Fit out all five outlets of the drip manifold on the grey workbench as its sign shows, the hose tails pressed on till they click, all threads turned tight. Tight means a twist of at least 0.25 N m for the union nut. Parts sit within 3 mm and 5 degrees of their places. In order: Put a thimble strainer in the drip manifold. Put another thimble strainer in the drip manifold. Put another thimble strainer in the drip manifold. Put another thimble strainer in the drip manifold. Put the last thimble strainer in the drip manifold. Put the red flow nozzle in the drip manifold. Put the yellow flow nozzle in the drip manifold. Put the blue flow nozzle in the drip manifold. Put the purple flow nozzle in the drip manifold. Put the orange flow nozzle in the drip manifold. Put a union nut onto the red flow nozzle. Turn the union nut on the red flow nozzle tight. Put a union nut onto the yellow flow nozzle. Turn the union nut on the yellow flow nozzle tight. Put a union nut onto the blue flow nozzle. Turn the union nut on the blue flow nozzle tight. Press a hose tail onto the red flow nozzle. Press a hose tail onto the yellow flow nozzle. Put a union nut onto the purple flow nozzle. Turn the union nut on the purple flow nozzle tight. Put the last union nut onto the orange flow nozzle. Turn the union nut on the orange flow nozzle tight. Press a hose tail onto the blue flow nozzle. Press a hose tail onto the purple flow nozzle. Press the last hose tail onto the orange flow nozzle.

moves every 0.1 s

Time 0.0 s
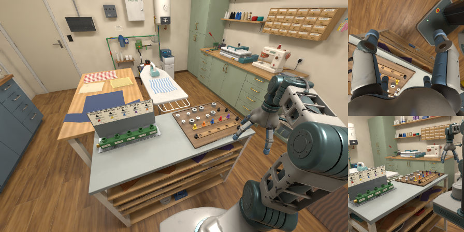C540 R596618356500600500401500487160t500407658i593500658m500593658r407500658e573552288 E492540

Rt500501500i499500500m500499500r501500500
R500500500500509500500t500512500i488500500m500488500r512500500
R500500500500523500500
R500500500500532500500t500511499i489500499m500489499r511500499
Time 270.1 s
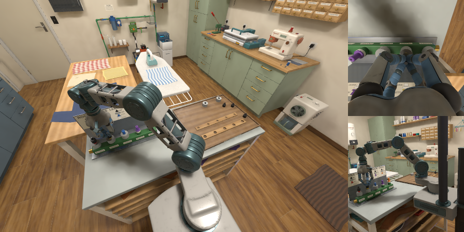C546 R409641356500600500407500537006t500487657i513500657m500513656r488500657e475565330 E477546

R500495500
hold
hold
R501500500500500500500
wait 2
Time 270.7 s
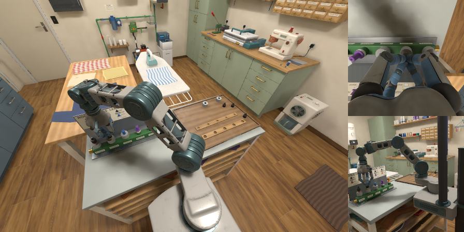C546 R409641356500600500407500537006t500487657i513500657m500513657r488500657e475565330 E477546

hold
R500500500
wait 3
R500497500500499500500t500508496i487500493m500488494r513500493
R500495500t500502499i496500498m500497498r504500498
Rt500499500i501500500m500501500r499500500
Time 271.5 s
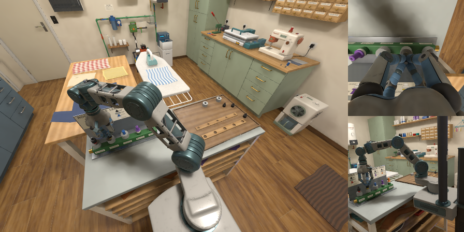C546 R409641356501600499407501536007t500487657i513500658m500513657r487500658e475565330 E477546

R500494500t500497500i503500500m500503500r497500500
R502488498t500495499i506500499m500505499r494500499
R507483495t500492500i508500499m500507500r492500499
R518483486t500494501i506500500r493500500
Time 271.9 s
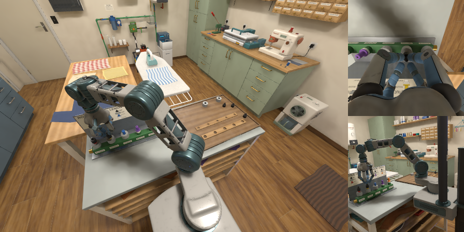C546 R410636355500600500407500536017t500482657i518500657m500518656r482500657e477563329 E477546

R531486477m500504501
R539490470
R542493468500501500500
R543495467
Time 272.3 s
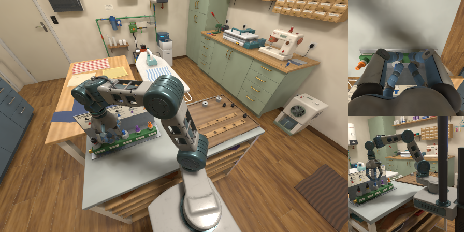C546 R427631342500600500407499537024t500478658i522500657m500521657r478500657e493556323 E477546

R543495467
R538495471
R531496476
R522498483
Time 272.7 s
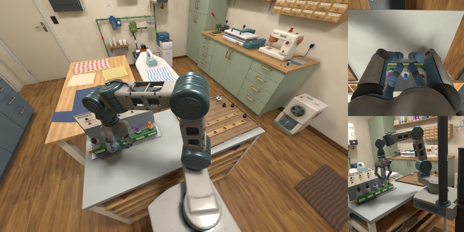C546 R440630332499600501407499537024t500478658i522500657m500521657r478500657e510551318 E477546

R514499489
R507499495
hold
hold
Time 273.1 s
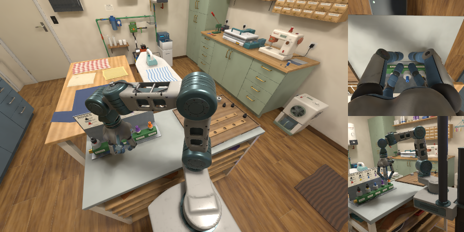C546 R444629329500600500407500537024t500478658i522500657m500521657r478500657e514551317 E477546

hold
B499500502
B498500508
B495500517
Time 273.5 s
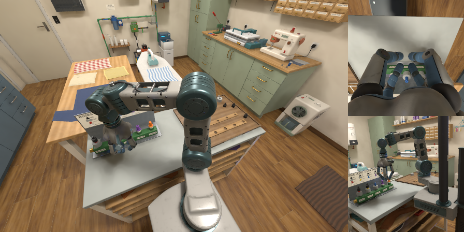C546 R444629329500600500407500537024t500478658i522500657m500521657r478500657e514551317 E477546

B492500527
R500500498 B489500535
B487500542
B485499549
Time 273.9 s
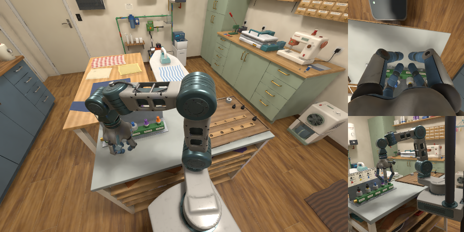C546 R444629329500600500407500537024t500478658i522500657m500521657r478500657e514551318 E477546

B483499556
R499500499500499500500 B481499562
B479499566
B478498572
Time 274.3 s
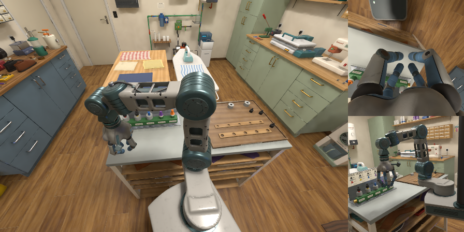C546 R444629329500600500407500536024t500478658i522500657m500521657r478500657e513551317 E477546

B477498576
B476498578
B475498578
B475498580
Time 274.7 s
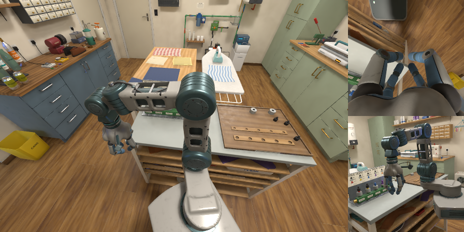C546 R444629329500600500407500536024t500478658i522500657m500521657r478500657e515551319 E477546

B475498581
B476498580
B476498578
B477498574
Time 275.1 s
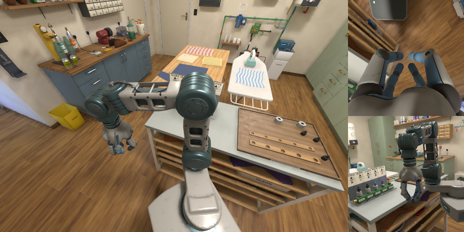C546 R444629329500600500407500536024t500478658i522500657m500521657r478500657e513551317 E477546

B478498570
B480498566
B481498560
B483499554
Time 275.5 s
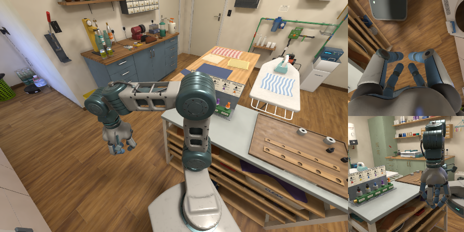C546 R444629329500600500407500536024t500478658i522500657m500521657r478500657e514551319 E477546

B486499547
R501500501 B488499540
B490499533
B493499524
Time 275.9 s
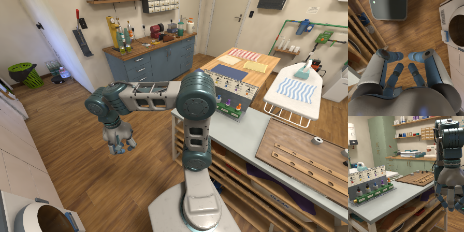C546 R444629329500600500407500536024t500478658i522500657m500521657r478500657e514551318 E477546

B496499516
R500500502500501500500 B498499508
B492499503
B478499501
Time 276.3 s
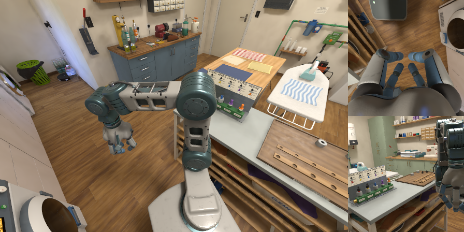C546 R444630329500600500407500537024t500478658i522500657m500521657r478500657e514551317 E477546

R501499498 B462499499
B453500495
B450500494
B455500494
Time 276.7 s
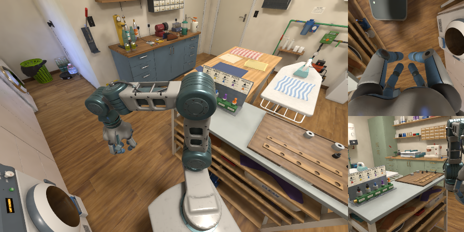C546 R444629329500600500407500537024t500478658i522500657m500521657r478500657e512551320 E477546

B466500495
B481500495
B495500493
B501500489
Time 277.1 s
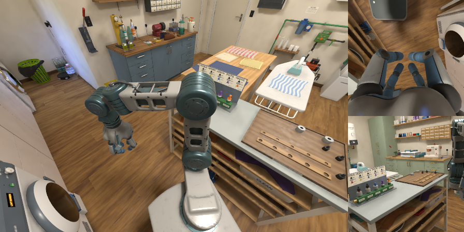C546 R444629329500600500407500537024t500478658i522500657m500521657r478500657e513551317 E477546

B501500484
B500500475
B500500465
B500500456
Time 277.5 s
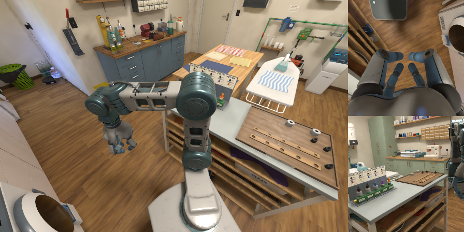C546 R444629329500600500407500537024t500478658i522500657m500521657r478500657e513551317 E477546

R501500501 B500500449
B500500442
B499500436
B499500430
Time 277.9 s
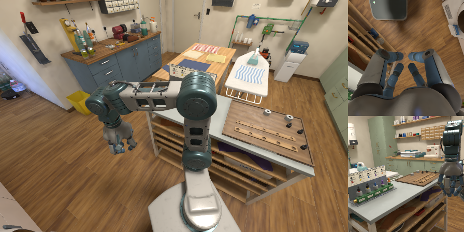C546 R444629329500600500407500537024t500478658i522500657m500521657r478500657e512551317 E477546

B500500426
B500500422
R500500501 B500500420
B499500418
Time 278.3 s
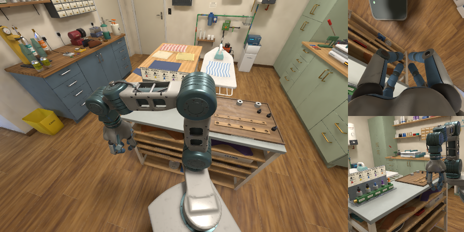C546 R444629329500600500407500537024t500478658i522500657m500521657r478500657e512551317 E477546

B499500418
B499500418
B500500420
B500500423
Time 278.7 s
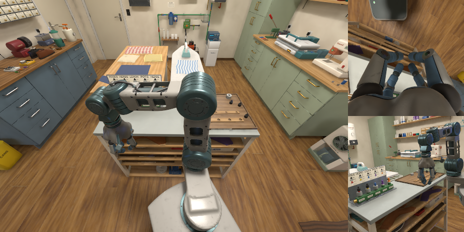C546 R444629329500600500407500537024t500478658i522500657m500521657r478500657e512551317 E477546

B500500427
B499500432
B499500437
B499500444
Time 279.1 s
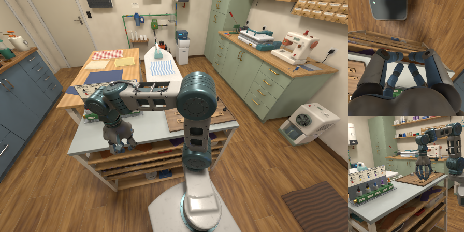C546 R444629329500600500407500537024t500478658i522500657m500521657r478500657e512551317 E477546

B500500451
B500500459
B500500467
R500500499 B500500476
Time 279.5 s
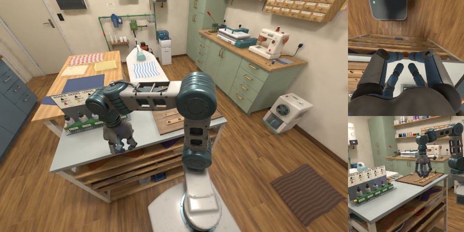C546 R444629329500600500407500537024t500478658i522500657m500521657r478500657e514551317 E477546

B500500485
R499500499 B500500493
B506500499
B518500500
